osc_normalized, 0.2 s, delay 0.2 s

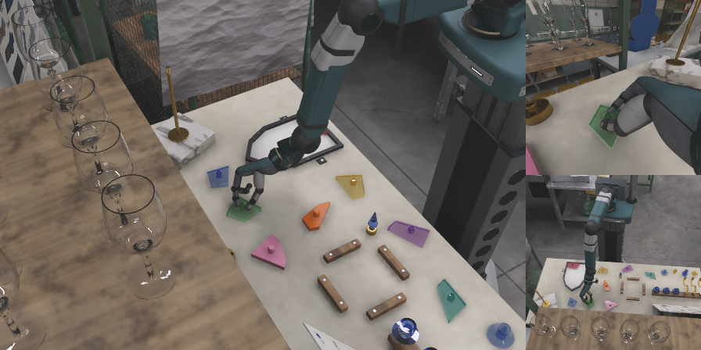R 699 -5 27, 49 47 -73, 70 -72 0, 7, tips 16 29 124, 16 58 125, 6 44 70. Camera 989 911 1151, -24 -64 -73, -93 37 -1

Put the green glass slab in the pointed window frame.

[0.001, 0.000, 0.004, -0.086, 0.082, 0.079, 1.00, 0.000, 0.000, 0.000, 0.000, 0.000, 0.000, 0.000, 0.000, 0.000]
